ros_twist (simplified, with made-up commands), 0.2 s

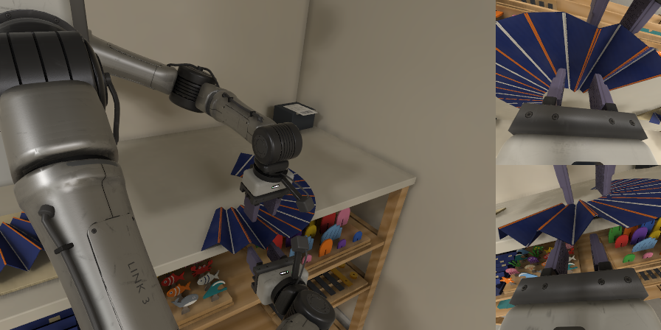R 375 -211 817, 13 99 1, 99 -13 0, 38. L 406 -150 885, 0 17 -98, -100 0 0, 41. Base. Camera 19 -650 1315, 50 73 -46, 84 -54 7

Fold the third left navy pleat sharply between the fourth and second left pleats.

right_twist: {linear: {x: 0.086, y: 0.003, z: -0.033}, angular: {x: -0.01, y: 0.40, z: 0.38}}
right_gripper: {position: 0.055}
left_twist: {linear: {x: 0.072, y: 0.014, z: 0.026}, angular: {x: -0.01, y: 0.01, z: 0.47}}
left_gripper: {position: 0.046}
cmd_vel: {linear: {x: 0.000, y: 0.000}, angular: {z: 0.00}}
